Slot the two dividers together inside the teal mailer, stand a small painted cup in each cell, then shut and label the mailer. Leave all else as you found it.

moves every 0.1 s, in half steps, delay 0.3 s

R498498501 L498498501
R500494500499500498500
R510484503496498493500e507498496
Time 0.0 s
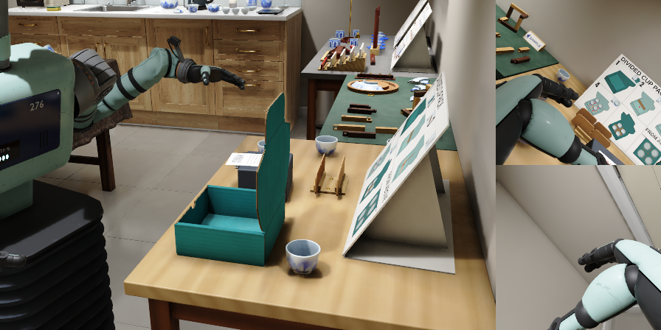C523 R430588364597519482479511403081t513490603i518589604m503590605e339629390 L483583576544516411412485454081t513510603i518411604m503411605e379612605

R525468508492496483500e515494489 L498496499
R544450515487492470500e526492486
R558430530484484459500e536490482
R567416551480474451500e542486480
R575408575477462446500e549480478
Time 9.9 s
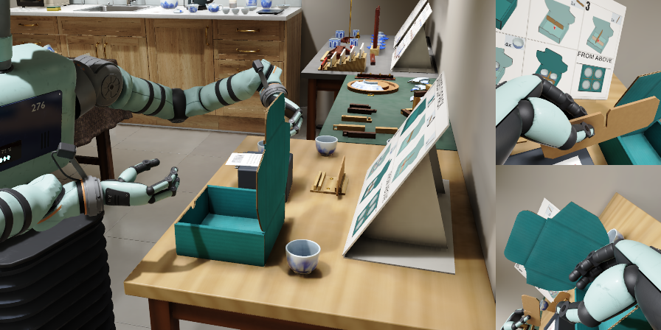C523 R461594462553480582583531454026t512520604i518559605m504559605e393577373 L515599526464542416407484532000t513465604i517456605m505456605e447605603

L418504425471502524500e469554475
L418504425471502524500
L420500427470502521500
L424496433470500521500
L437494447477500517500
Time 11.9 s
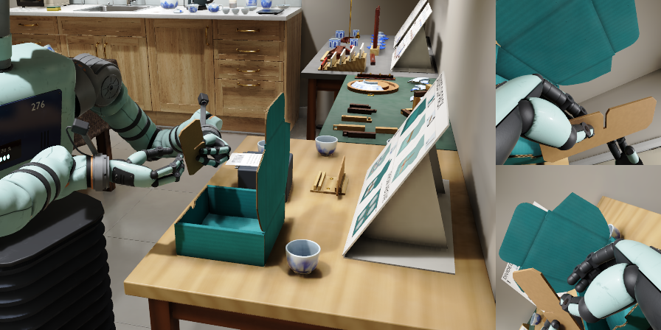C523 R465592474567483572572538442014t513527603i518554605m504554605e409579385 L474597490457480412417469547000t513465604i517456605m501457605e431629593

Rt500505500i500495500m500495500
Rt500505500i500494500m500495500
Rt500505500i500494500m500495500
Rt500505500i500494500m500495500
Rt500502500i500494500m500495500
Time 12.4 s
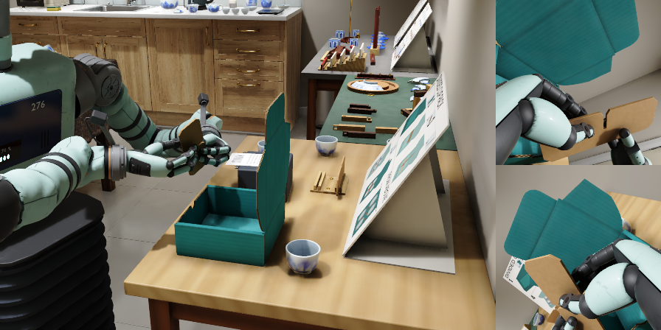C523 R469590479567484572572538442008t513529605i518550606m504549605e415579392 L474597490457480412417470547000t513465604i517456605m502457605e431629593

Rt501510496i499493497m500497498
Rt502522490i499486493m500494496
Rt504531482i498482489m501492494
hold
Rt504531483i496482489m500490495 Lt501479490i499516492m502508496
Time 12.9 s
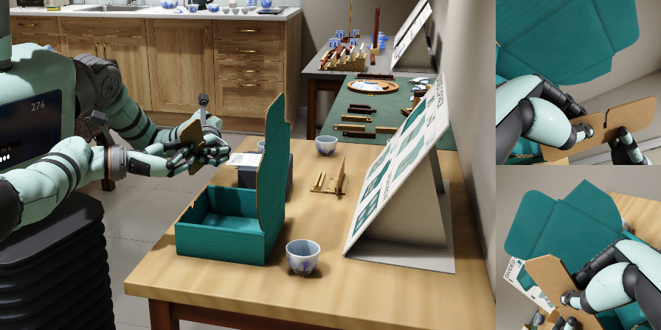C523 R469590479567484572572538442000t513532605i517543606m504544605e415578392 L474597490458480412417469547000t513465604i517456605m502457605e431629593

Rt504529484i497480489 Lt500493498i500506498m501503499
Lt500501500i500499500m500499500
Lt500501500i500499500
Lt500501500i500498500m499498500
Lt500501500i500498500m499497500
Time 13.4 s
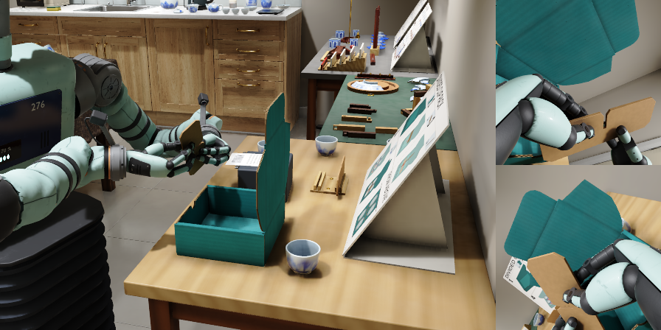C523 R470590479567484572572538442000t512534604i517544605m501544605e415578392 L474597490458480412417469547000t513467604i518456606m503456605e431629593

Lt500505500i500493500m499493500
Lt500512499i500489499m500488500
Lt500515499i500489499m501489500
Lt500508500i500493500
hold
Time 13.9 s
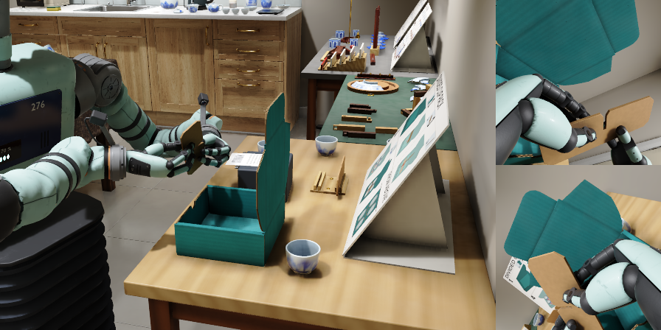C523 R469590479567484572572538441000t512534604i517544605m501544605e415578392 L474597490457480412417469547008t512471604i517451606m502451605e431629593

Lt500499501
Lm501499500
hold
L499498504
Rt504529484i499479489m503490494 L507502520
L518506542
R497498497493494496500 L532508560505500495500
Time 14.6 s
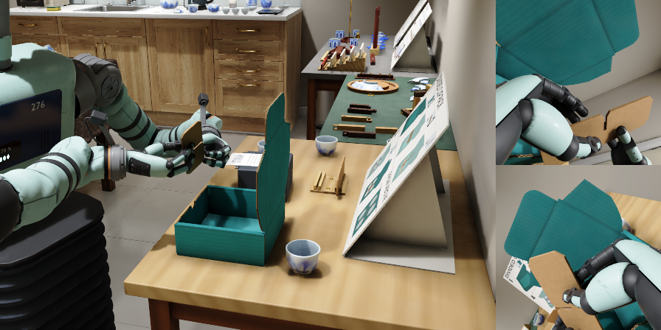C523 R469590479567484572572538442000t512534604i517544605m501543605e415578392 L474597490457480412417470547027t512481605i518442605m503441605e431629593

R495498495486490492500e488480482 L543508573513500491500
R494496492480486491500 L553504576522500485500
R494496490474482489500 L559500575528500480500e528458528
R494498490472482489500 L565498575530500479500
R494498490474482487500 L572494572531500477500
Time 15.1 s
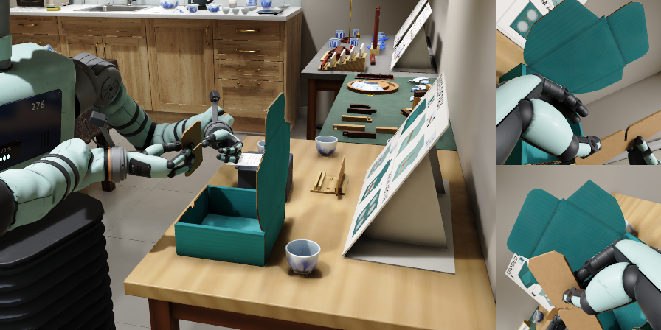C523 R469591478564486575575533442000t512534604i517544605m501543604e414577391 L482600503457485411416470545026t512480605i518442605m504441605e427625598

R494496490474482487500 L577492570531500477500
R494494490474482487500 L580492566531500477500
R494494490474480487500 L583492563531500477500
R495496488472480489500 L585492561533498477500
R497496489472482489500 L588492558533498477500e559456486
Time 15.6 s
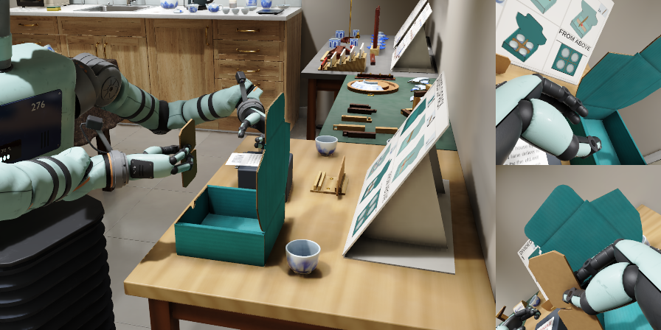C523 R468591477550500587586510450000t512534604i517544605m501543604e409569384 L501601523457518412411476538026t512480605i518442605m504441605e437612605

R497496489474482487500t503529484m503489494 L587494554531498477500
R497496489474482487500 L589500548531498477500
R495494488472482487500 L588504543533498477500
R494494490472482487500m501490494 L583510538533496477500
R496494491474482487500 L575518530533496477500
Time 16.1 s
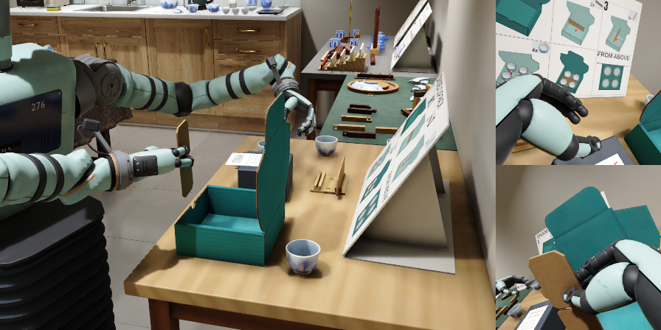C523 R467591474535518592594489467000t512534604i517544605m502543604e403562380 L525601540464550421407485533026t512480605i517442605m504441605e452599603

R497496489474482487500t503529485m499491495 L569528520530496479500
R496496491474482489500 L561536512528496480500
R496496493478486490500 L543538503523496483500
R496496493484490492500m501489494 L523534498518496486500
R495496497491494496500 L509520496511498490500
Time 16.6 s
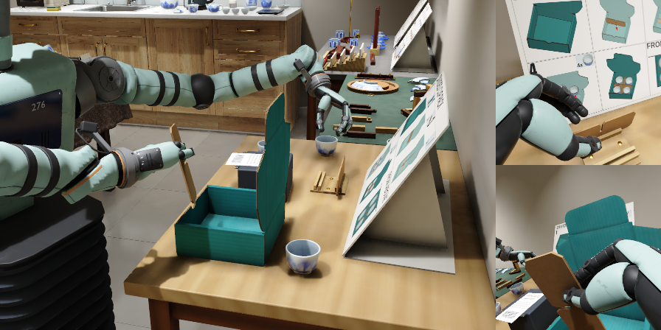C523 R466591471523537590595472488000t512534604i517543605m506544605e398555378 L548607550477575439404494529026t512480605i517442605m504441605e465593594

Rt504529484m503488493 L501504498
hold
hold
R497498497493494496500m501489494 L496510491t500497500i500503500m500502500
R496498493484488492500 L492524483t501495499m500501500
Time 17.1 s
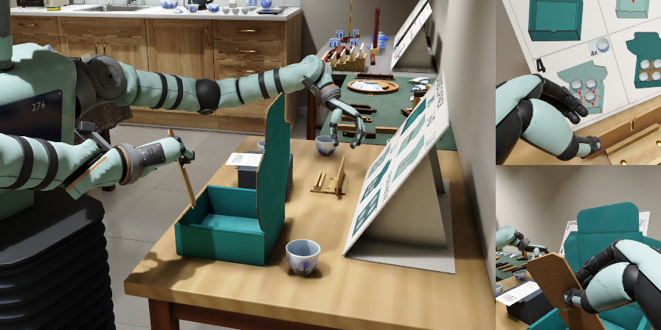C523 R466592470518548586594465500000t511534604i517544605m501544605e397552377 L555615551486584448404500527026t512480605i517442605m504441605e468595590

R496496491478484490500 L491530479t501487497i500508498m500503499
R496496491474482487500 L491532477500498500500t500496500i500504500m500504500
R497496489472482487500 L491530479t500498500i500504500
R495498488472482487500 L492524483500500500500t500500501i500502501m500503501
R494496490476484490500 L494510490t500498500i500504500m500504500
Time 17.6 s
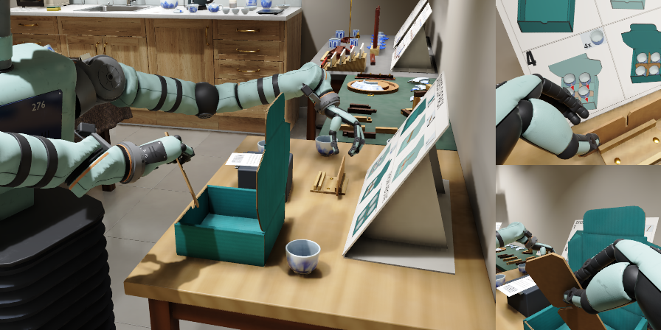C523 R465592469514556582592461511000t512535604i517544605m504544605e396551377 L554620548486585449404500527019t513475604i517445605m504442605e467598589

R496498493484490492500 Li500505500m500505500
R497498497491494496500 Lt500497500i500505500m500505500
Lt500497500i500505500m500505500
Li500505500m500505500
Rt505529484 Lt500497501i500504500m500505500
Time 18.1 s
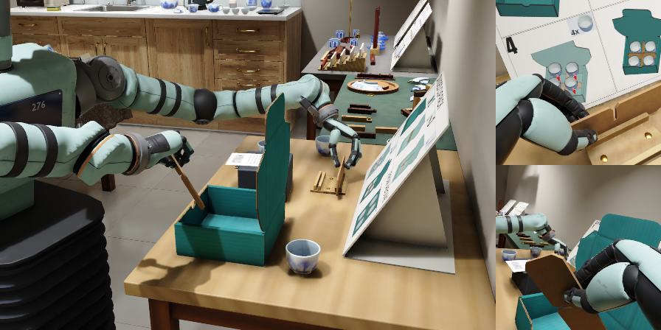C523 R465592466510572569584457533000t512535604i517543605m504544605e394550376 L553626545486585449404500526009t513472604i517451605m504448605e466601589

Lt500497500m500505500
Lt500495498i500506498m500501499
Lt502483492i499513494m500504497
Lt503473485i498519489m500508494
R496496499499500498500 L496492499t504471484i497520489
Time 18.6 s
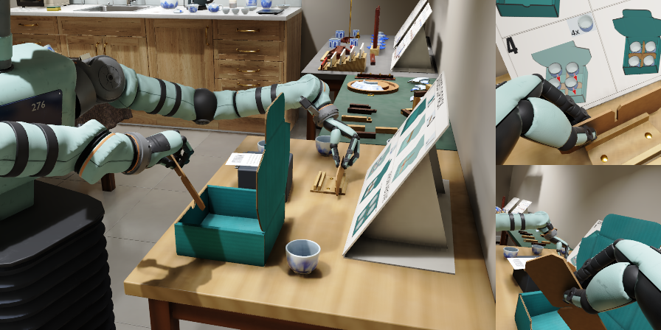C523 R465593465509573568584457535000t512534604i517543605m504544605e394551376 L553626545486585449404500526001t513469605i518456606m504455606e466601589

R495496497491494496500 L496476499m501508496
R495498495484488492500 L494456498i497521489
R494500490476484488500 L484436498
R493500488472482487500 L468422496498502499500t504473486
R493500488471480486500 L444422494497504497500
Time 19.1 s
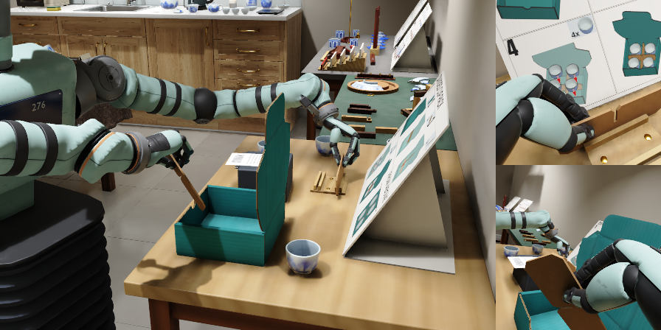C523 R465593465509575566582457537000t512534604i517543605m504544605e394551376 L553624544486585449404500526000t513467603i518457605m503456604e466600589

R495502488471480486500 L421430486497506497500e461480546
R495502488471480486500 L406442473496506499500e455488544
R495502486471482486500 L403456460496506499500e457490538
R493504486471482486500 L404472448e463492530
R493504486471480486500t506529484 L406482439e472498520
